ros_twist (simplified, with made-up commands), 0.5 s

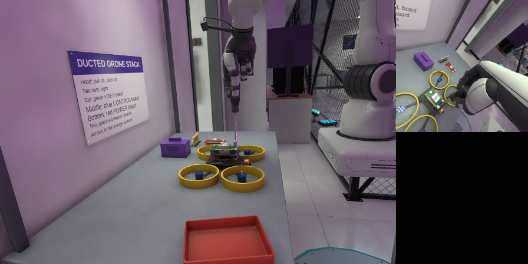R 491 71 1140, -2 1 -100, 28 -96 -1, 24, tips 22 44 176, 33 89 177, 9 90 177, -14 60 80, -31 59 73. Base. Camera 383 887 1215, 28 -93 -25, -96 -27 -8

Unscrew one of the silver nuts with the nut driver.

twist: {linear: {x: -0.001, y: -0.002, z: 0.003}, angular: {x: 0.01, y: -0.02, z: 1.64}}
gripper: {position: 0.010}
thumb: {thumb_x: 0.000, thumb_y: 0.000, thumb_z: 0.000}
index: {index_x: 0.000, index_y: 0.000, index_z: 0.000}
middle: {middle_x: 0.000, middle_y: 0.000, middle_z: 0.000}
ring: {ring_x: 0.001, ring_y: 0.003, ring_z: -0.002}
little: {little_x: 0.000, little_y: 0.000, little_z: 0.000}
cmd_vel: {linear: {x: 0.000, y: 0.000}, angular: {z: 0.000}}
